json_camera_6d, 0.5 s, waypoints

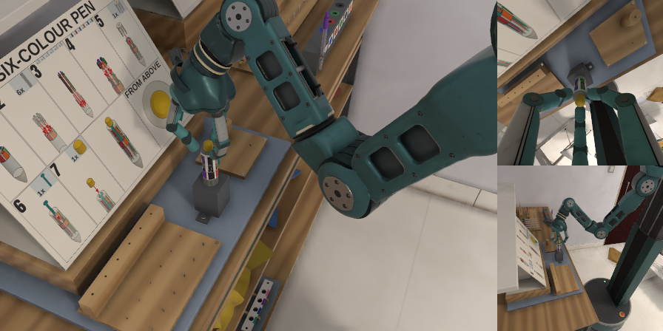R -68 -37 849, 0 71 70, 100 -3 2, 28, tips 0 -22 152, 19 11 152, -20 11 152. Base. Camera 760, 0 -69 -73
{"arm": {"position": [-0.068, -0.037, 0.849], "rotation": [-0.038, -0.700, 0.714, 0.999, -0.029, 0.024], "gripper": 0.028, "thumb": [0.000, -0.022, 0.152], "index": [0.019, 0.011, 0.152], "middle": [-0.020, 0.011, 0.152]}, "base": [0.000, 0.000, 0.000]}

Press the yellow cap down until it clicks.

{"arm": {"position": [-0.068, -0.051, 0.834], "rotation": [-0.038, -0.712, 0.701, 0.999, -0.024, 0.030], "gripper": 0.042, "thumb": [0.000, -0.029, 0.152], "index": [0.025, 0.015, 0.153], "middle": [-0.026, 0.014, 0.152]}, "base": [0.000, 0.000, 0.000]}
